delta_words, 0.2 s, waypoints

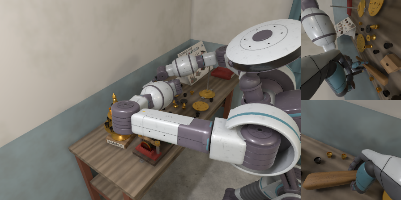R -80 926 1384, -5 96 -28, -80 13 59, 28, tips 3 35 150, 31 80 154, 7 88 156. L -15 766 1232, -76 53 36, -44 -1 -90, 0, tips 24 -44 134, 28 -66 136, 9 -56 79. Base. Camera 983, -4 56 83, 100 7 0

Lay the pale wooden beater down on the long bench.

R up 1 tipaway 0 close 15t507520495i499489497m500489497 L left 2 down 53 near 2 tipaway 0 open 1t502487495i503516488m500500500 B500500500
